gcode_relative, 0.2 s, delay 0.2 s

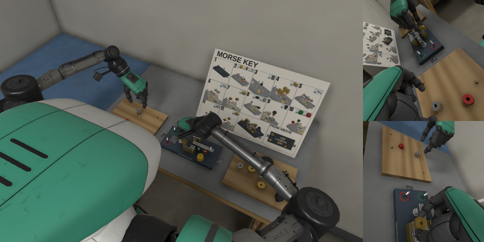R 461 9 76, 0 0 -100, 59 80 0, 9, tips 11 31 125, 18 65 126, 6 44 69, -10 41 62, -22 41 57. L 542 268 78, 0 0 -100, 3 100 0, 32, tips 15 -15 124, 15 -80 126, 6 -44 74, -10 -40 66, -21 -39 59. Base. Camera -45 -220 849, 58 28 -77, 44 -90 1

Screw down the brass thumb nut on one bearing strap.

T1 G91 G1 X0.0 Y0.0 Z0.0 A0.0 B0.0 C0.0 S15.8
T1 M100 (thumb) 0.4 -5.7 0.1
T1 M100 (index) -0.6 5.0 0.0
T2 G91 G1 X0.0 Y0.0 Z0.0 A0.0 B0.0 C0.0 S32.4
